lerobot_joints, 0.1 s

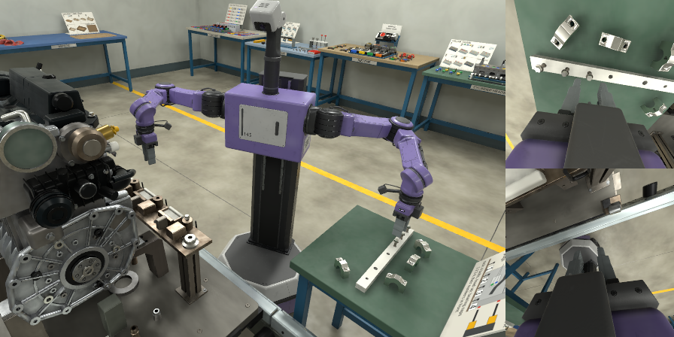R joints 98 108 88 134 53 118 -163, 319 -411 175, 0 0 -100, -50 -86 0, 30. L joints 101 125 74 118 48 105 -151, 261 564 94, 0 0 -100, 93 -37 0, 34. Torso joints 665. Base. Camera 1288 405 823, -82 -31 -49, -37 93 3
{"right_j1.pos": 98.1, "right_j2.pos": 108.4, "right_j3.pos": 87.7, "right_j4.pos": 134.2, "right_j5.pos": 52.6, "right_j6.pos": 117.7, "right_j7.pos": -163.4, "right_grip.pos": 31, "left_j1.pos": 100.5, "left_j2.pos": 124.9, "left_j3.pos": 74.3, "left_j4.pos": 117.9, "left_j5.pos": 48.5, "left_j6.pos": 104.7, "left_j7.pos": -150.6, "left_grip.pos": 37, "t1.pos": 664.7, "forward.pos": 0.0, "left.pos": 0.0, "turn_left.pos": 0.0}

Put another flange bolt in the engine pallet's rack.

{"right_j1.pos": 98.1, "right_j2.pos": 108.4, "right_j3.pos": 87.7, "right_j4.pos": 134.2, "right_j5.pos": 52.6, "right_j6.pos": 117.7, "right_j7.pos": -163.4, "right_grip.pos": 31, "left_j1.pos": 101.8, "left_j2.pos": 124.5, "left_j3.pos": 69.2, "left_j4.pos": 116.7, "left_j5.pos": 48.2, "left_j6.pos": 100.1, "left_j7.pos": -148.5, "left_grip.pos": 37, "t1.pos": 664.6, "forward.pos": 0.0, "left.pos": 0.0, "turn_left.pos": 0.0}
